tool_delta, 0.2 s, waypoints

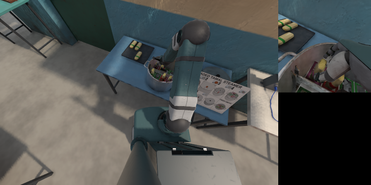R 178 716 635, -31 94 17, 48 0 88, 36, tips 15 12 125, 15 82 125, 6 44 73. Base. Head 0 66. Camera 890, 0 91 41, 100 0 0

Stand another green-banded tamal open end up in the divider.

R528502451504493492501t500499500i500501500m500500499 B499500500 E499500
